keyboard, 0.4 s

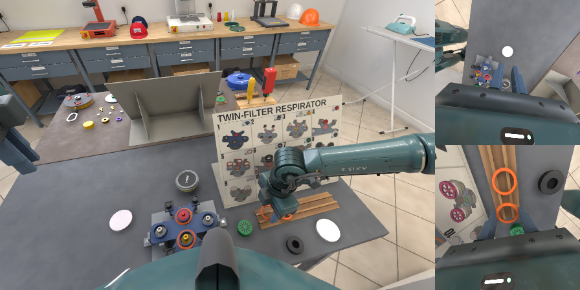R 151 520 257, -1 100 0, 31 0 -95, 47. L -332 252 214, 0 100 0, -42 0 91, 17. Base. Head 0 45. Camera 570, 0 70 71, 100 0 0

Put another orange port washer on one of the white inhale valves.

R> a74 r34 s15 q20 x3
